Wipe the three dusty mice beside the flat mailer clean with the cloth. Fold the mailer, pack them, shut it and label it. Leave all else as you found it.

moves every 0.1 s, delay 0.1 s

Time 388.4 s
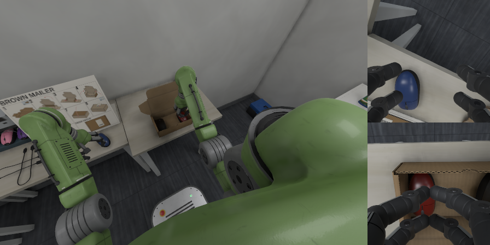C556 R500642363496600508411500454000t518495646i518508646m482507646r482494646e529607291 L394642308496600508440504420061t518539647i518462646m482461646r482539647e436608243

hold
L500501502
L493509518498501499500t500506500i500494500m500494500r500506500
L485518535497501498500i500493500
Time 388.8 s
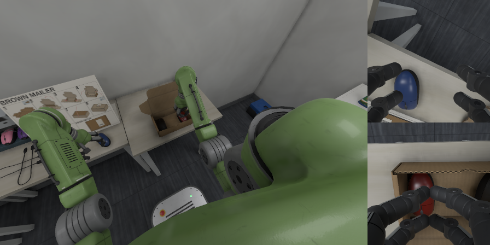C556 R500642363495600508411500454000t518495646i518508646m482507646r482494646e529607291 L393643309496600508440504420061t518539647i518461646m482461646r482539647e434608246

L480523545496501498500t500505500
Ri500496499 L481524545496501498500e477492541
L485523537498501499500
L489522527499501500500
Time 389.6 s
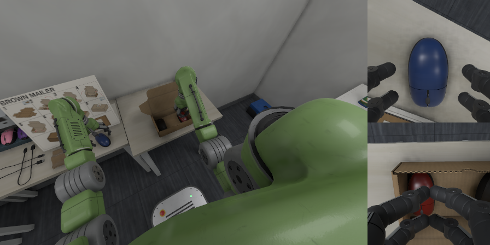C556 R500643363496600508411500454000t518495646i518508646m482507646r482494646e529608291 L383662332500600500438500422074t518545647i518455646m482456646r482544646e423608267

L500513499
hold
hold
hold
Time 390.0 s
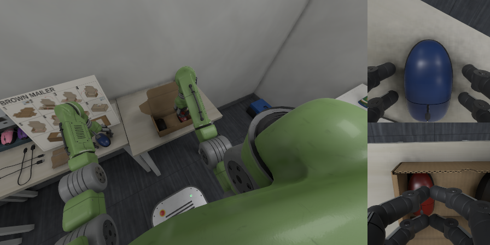C556 R500643363496600508411500454000t518495646i518508646m482507646r482494646e529608291 L383666332500600500438500422074t518545647i518455646m482456646r482544646e424610266

Lt500494500i500506500m500506500r500494500
Lt500489500i500512500m500511500r500489500
Lt500488500i500512500m500512500r500488500
Lt500496500i500506500m500506500r500494500
Lt500485496i500522495m500522495r500478495
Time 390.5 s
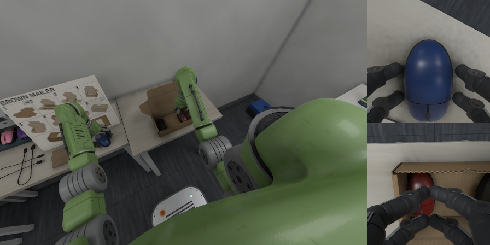C556 R500643363496600508411500454000t518495646i518508646m482507646r482494646e529608291 L383666332500600500438500422053t518534647i518465646m482466646r482534647e424610266

Lt500474492i500537487m500537487r500463487
Lt500473491i500537486m500538485r500462485
Lt500476492i500533488m500534487r500465487
Lt500480494i500529491m500530490r500470490
Lt500482495i500526492m500527492r500473492
Lt500484496i500524493m500525493r500475493
Lt500485496i500523494m500523493r500476493
Li500522494m500523494r500477494
Lt500485496m500522494r500478494
L501491499i500521494
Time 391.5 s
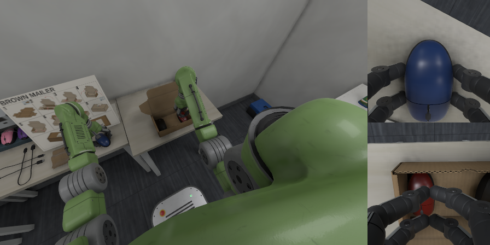C556 R500643363496600508411500454000t518495646i518508646m482507646r482494646e529608291 L383667332500600500438500422048t518532646i518468646m482468646r482532646e424610266

L501476499t500486497
L502464499i500521495
L506459497500502500500
L517464493501506501500
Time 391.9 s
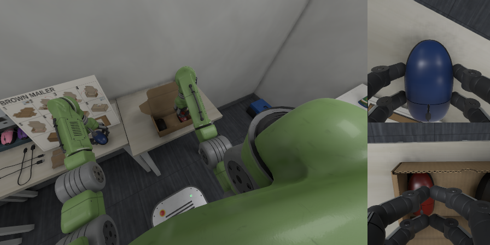C556 R500643363496600508411500454000t518495646i518508646m482507646r482494646e529608291 L384654332500600500437500422048t518532646i518468646m482468646r482532646e424605266

L533472487502512502500
L546481482502516502500
L553486480502518502500i500520495m500521495r500479495
L555489480502519502500
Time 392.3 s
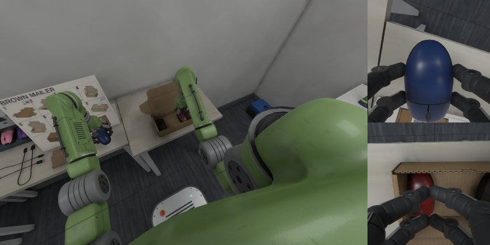C556 R500643363496600508411500454000t518495646i518508646m482507646r482494646e529608291 L400645326497600505423500436048t518532646i518468646m482468646r482532646e434606256

L555490480502520502500
Re500499501 L543492484502516501500e520507478
L522496491
hold
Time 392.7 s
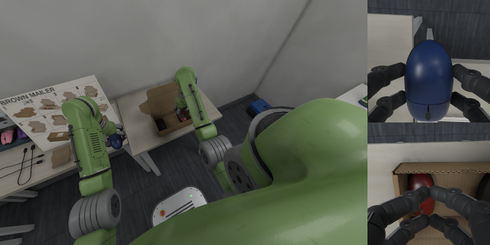C556 R500642363495600508411500454000t518495646i518508646m482507646r482494646e529607291 L417642320495600509411500454048t518532646i518468646m482468646r482532646e442608247

L500500499499500500500
hold
hold
B499497500
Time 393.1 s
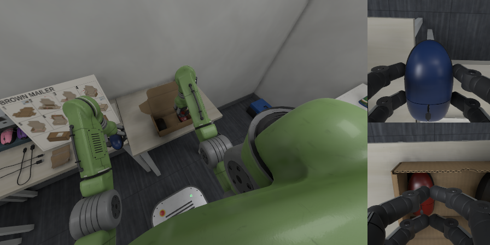C556 R500642363496600508411500454000t518495646i518508646m482507646r482494646e529607291 L417642320495600508411500454048t518532646i518468646m482468646r482532646e443608247

B498487500
B495473500
B492459500
B490448500
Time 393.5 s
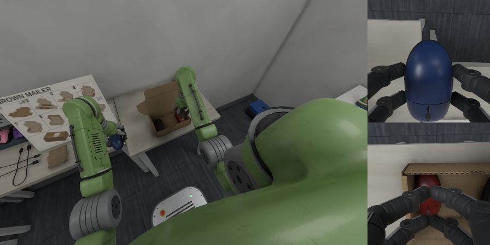C556 R501642363496600508411500454000t518495646i518508646m482507646r482494646e532607292 L419642321496600508411500454048t518532646i518468646m482468646r482532646e446607248

B490442500
B490442500
B490446500
B491454501
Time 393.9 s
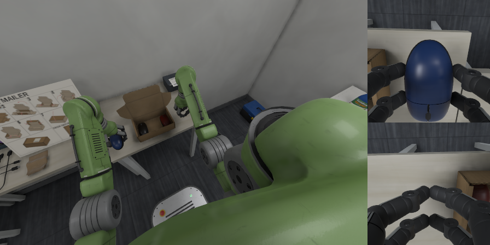C556 R499642363495600508411499454000t518495646i518508646m482507646r482494646e528607290 L416642320495600508411499454048t518532646i518468646m482468646r482532646e441607246

B493465501
B496479500
hold
hold
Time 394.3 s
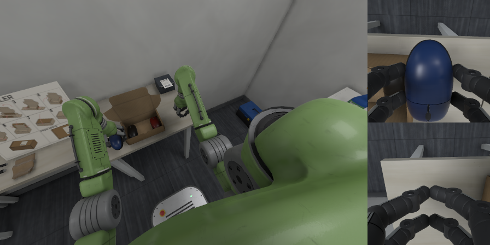C556 R499642363495600508411499454000t518495646i518508646m482507646r482494646e527607291 L416642320495600508411499453048t518532646i518468646m482468646r482532646e440608247

hold
hold
hold
hold
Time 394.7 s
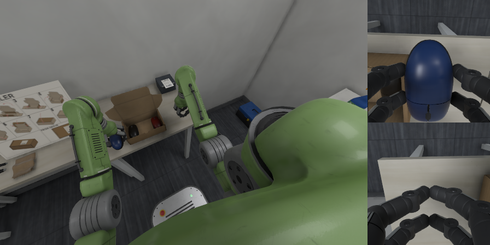C556 R500642363496600508411500454000t518495646i518508646m482507646r482494646e530607291 L417642320496600508411500454048t518532646i518468646m482468646r482532646e443608247

hold
hold
hold
R494497499500496499500i500497499 L512501516499500499500
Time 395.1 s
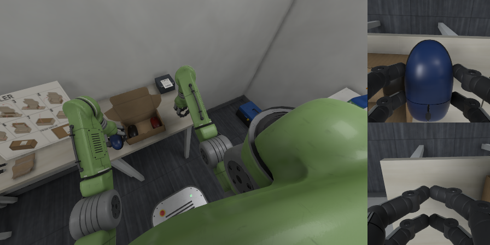C556 R500642363496600508411500454000t518495646i518508646m482507646r482494646e529607291 L417642320495600508411500454048t518532646i518468646m482468646r482532646e443608247

R489494499499492499500t500496499i500503499m500503500r500497500 L526501534498501499500
R486493500499490499500t500482501i500516501m500518502r500482502 L534501544497501498500
R486493501499490499500t500471500i500526500m500529501r500471501 L534502545497501498500e505488541
R486493500499490499500t500474500i500525500m500527500r500473500 L533502544498501498500
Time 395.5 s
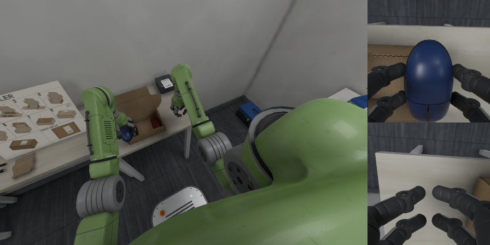C556 R495640363496600506418500443027t518478647i518521647m482521647r482479647e527605293 L429643336498600503411499454048t518532646i518468646m482468646r482532646e444604262

R486492499498490499500i500515499 L532502541498501498500
R486493498498490499500t500495500i500506500m500507500r500493500 L527509534
R486492499499490499500m500501500r500499500 L520517526500500499500
R486493500499490499500 L511527514
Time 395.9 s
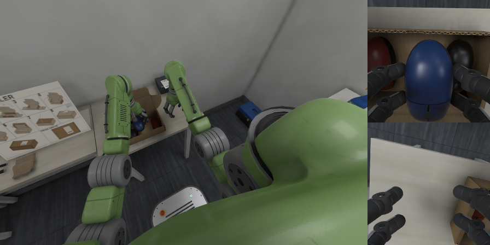C556 R489638363498600503427500432056t518464647i518536647m482537647r482463647e523601296 L440648350500600499411499455048t518532646i518468646m482468646r482532646e447603275

R485492500499490499500t500501500 L504531505t500487497
R485492499499490499500m500499500r500501500 L501531499
R485492498499490499500 L500527498
R486493499499489499500 L500522499
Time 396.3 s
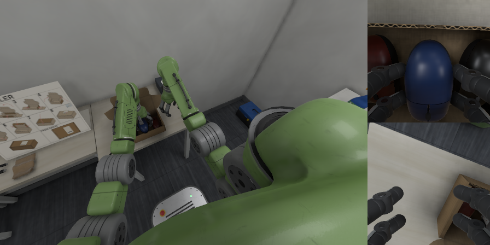C556 R483635363499600501437500422055t518464647i518536647m482536647r482464647e520598299 L441660352500600500411500455048t518532646i518468646m482468646r482532646e447609275

R487493500499490499500i500499500m500499500r500501500 L500517499
R492496499 L500509499
R497498498500498500500 L500503499500500500500
R500499498
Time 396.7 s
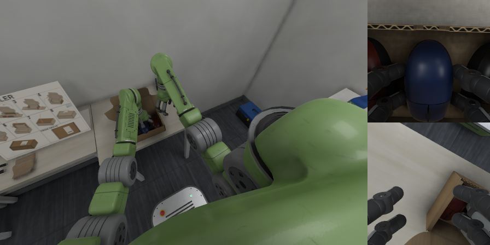C556 R479633363500600500445500417055t518464647i518535647m482536647r482464647e518596301 L441665352500600500411500455048t518532646i518468646m482468646r482532646e447612275

hold
R500499500500499500500 Lt500490498i500515497m500516496r500484496
R498496502500495501500 Lt500497499i500505499m500505499r500494499
R496493504500490503500 L500498498t500501500i500499500m500499500r500501500
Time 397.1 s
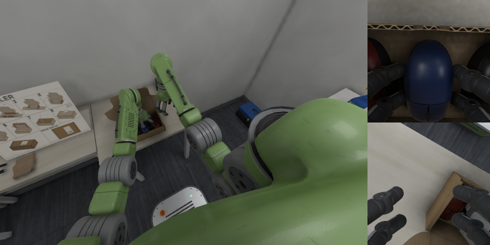C556 R479633364499600500447500415055t518464647i518535647m482536647r482464647e517596302 L441665352500600500411500455049t518532646i518468646m482468646r482532646e447612275

R496492505500487505500 L500486498t500501500i500499500m500499500r500501500
R496491505500487505500 L500471499t500501500i500499500m500499500r500502500
R496491505500487505500 L500461500t500501500
R495491505500487505500 L498461498500502500500
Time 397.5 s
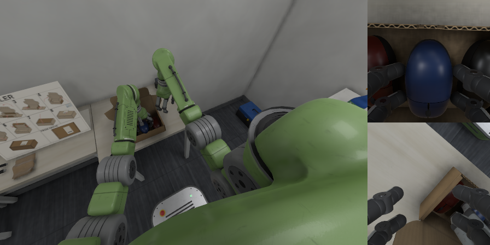C556 R477630366493600499464496407055t518464647i518535647m482536647r482464647e517595304 L441656352500600500411500455052t518534646i518466646m482466646r482534646e447608276

R495492505500487505500 L488464492500509499500i500499500m500499500
R495491505500487505500 L477467486500517497500
R495491505501487504500e500491507 L467470480499523496500e490489496
R495491505501487504500 L462471478499527496500
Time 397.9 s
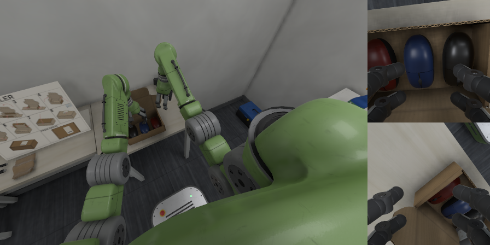C556 R475626369487599497483494402055t518464647i518535647m482536647r482464647e517593307 L433642347503600500403503474053t518534646i518465646m482465646r482535646e443601274

R495491505500487505500 L460474477500529496500
R496492505500487505500 L460474477500530496500
R496492505500487505500 L463475479501529496500
R496491505500487505500 L466475484503529497500
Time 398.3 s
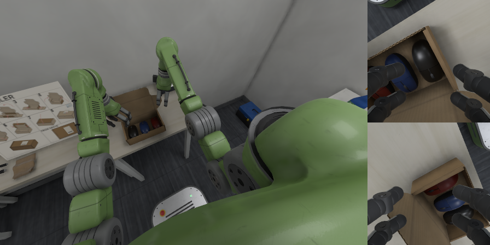C556 R473623372481598493502494400055t518464647i518535647m482536647r482464647e517590311 L417632339509600499402509515053t518534646i518465646m482465646r482535646e435591269

R495491505500488505500 L473479491505529496500
R495492506500488505500e498489510 L480482499508528496500e491489501
R495493507501487505500 L485484505510527495500
R495494508501487505500 L488486509511526495500
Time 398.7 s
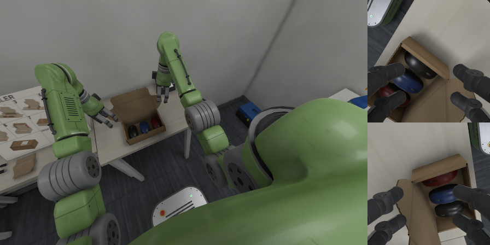C556 R470621374476596489520494402055t518464647i518535647m482536647r482464647e516587315 L408625338516599505416511554053t518534646i518465646m482465646r482535646e430586268

R494497510501487504500 L490487512512526495500
R492499513501487504500 L489490515512526495500
R490502517502487504500e494497520 L486496523512527496500
R490504518503488505500e494497517 L485502529511525497500
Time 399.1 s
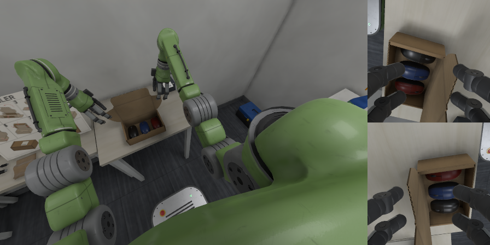C556 R467620380473595486539497408055t518464647i518535647m482536647r482464647e514585322 L403621345526596513443505582053t518534646i518465646m482465646r482535646e423582272

R494503512502493503500 L490502521507516499500
L496500508
hold
hold
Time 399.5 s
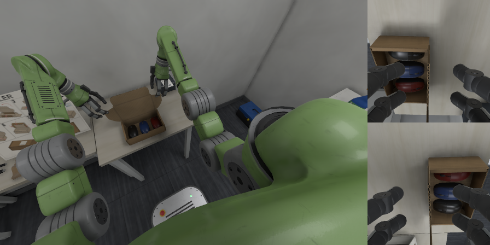C556 R465620383471595485545500411055t518465647i518535647m482536647r482464647e514583324 L401620350529595514456500590053t518534646i518465646m482465646r482535646e420580276

hold
hold
R500501500 L500502501
R500501500
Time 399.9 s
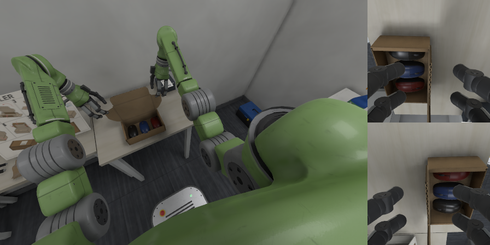C556 R465620383471595485545500410055t518465647i518535647m482536647r482464647e514583324 L401621351529595514455500589053t518534646i518465646m482465646r482535646e420580276

L501500499
hold
hold
hold
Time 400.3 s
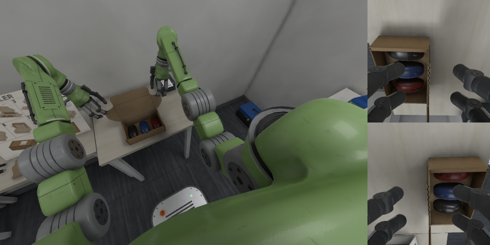C556 R465620383471595485544500410055t518465647i518535647m482536647r482464647e513583324 L401621351529595514455500589053t518534646i518465646m482465646r482535646e420580276

R498506498t500505500i500495500m500495500r500505500 L502506500t500495500i500505500m500505500r500495500
R495512498 L503512502
R495516497t500505500i500495500m500495500r500505500 L505516502m500505500r500495500
R495515497t500505500i500495500m500495500r500505500 L505515502t500496500i500505500m500505500r500495500
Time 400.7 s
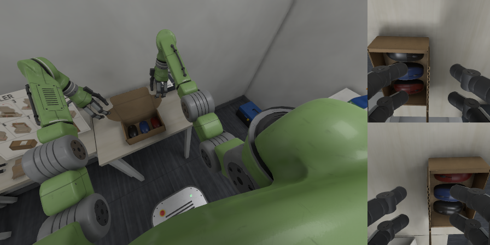C556 R464625383471595485545500410046t518469647i518531647m482531647r482469647e513586324 L402625352529595514455500589045t518530646i518469646m482469646r482531647e420583277

R497513497t500505500i500495500m500495500r500505500 L505513501t500496500m500505500r500495500
R497510497t500505500i500495500m500495500r500505500 L504510500t500496500i500505500m500505500r500495500
R498507497t500505500i500495500m500495500r500505500 L503507499t500496500i500504500m500505500r500495500
R499504498t500505500i500495500m500495500r500505500 L502504500t500496500i500504500m500505500r500495500
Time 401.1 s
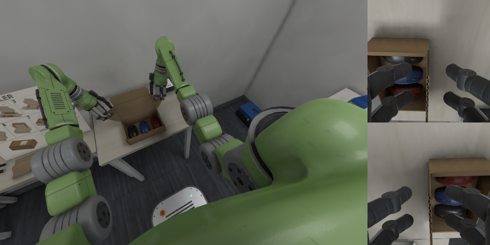C556 R462630382471595485544500410034t518476647i518525647m482526647r482474647e512590323 L403630352529595514455500589035t518525646i518475646m482475646r482525647e421587277

Rt500505500i500495500m500495500r500505500 Lt500496500i500504500m500505500r500495500
Rt500505500i500495500m500495500r500505500 Lt500496500i500504500m500505500r500495500
Rt500505500i500495500m500495500r500505500 Lt500496500i500504500m500505500r500495500
R501499498t500505500i500495500m500495500r500505500 Lt500496500i500504500m500505500r500495500
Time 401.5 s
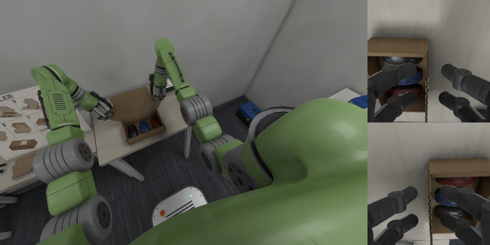C556 R462630382471595485544500410021t518482647i518519647m482520647r482480647e512590323 L403630353529595514455500589025t518520646i518479646m482481646r482519647e421587277

Rt500505500i500495500m500495500r500505500 Lt500496500i500504500m500505500r500495500
Rt500505500i500495500m500495500r500505500 Lt500496500i500504500m500505500r500495500
Rt500505500i500495500m500495500r500505500 Lt500496500i500504500m500505500r500495500
Rt500505500i500495500m500495500r500505500 Lt500496500i500504500m500505500r500495500
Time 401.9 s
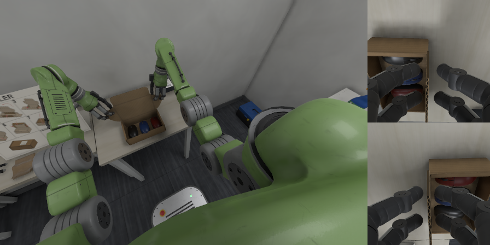C556 R462630382471595485544500410009t518488647i518513647m482514647r482486647e512590323 L403630353529595514455500589015t518515646i518484646m482487647r482513647e421587277

Rt500505500i500494500m500495500r500505500 Lt500496500i500504500m500505500r500495500
Rt500505500i500494500m500495500r500505500 L501499498t500496500i500504500m500505500r500495500
R501500498500504500500t500505500i500494500m500494500r500505500 L501500497500496500500t500496500i500504500m500505500r500495500
R501500496500509500500t500500499i500499500m500494500r500505500 L502500496500491500500t500496500i500504500m500499500r500495500
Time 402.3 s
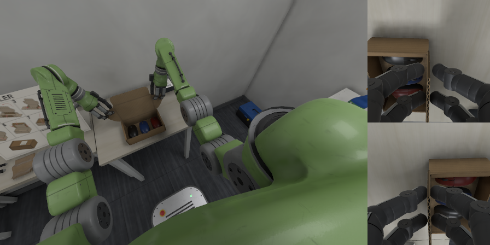C556 R462630382471595486543500410000t518493647i518509648m482509647r482492647e512590323 L404630353529595515453500589006t518510646i518488646m482491647r482508647e421587276

R502501493500516500500t500505497i500492496m500493496r500506497 L503501494500484500500t500496500i500504500r500500499
R502501491500523500500t500512494i500483491m500484491r500514492 L505501493500477500500t500501500i500504500m500499499r500500499
R502501490500530500500t500519490i500476486m500476485r500522486 L507501492500470500500i500505500
R501501488500535500500t500520490i500476486m500475485r500522487 L509501492500465500500t500499500i500502500
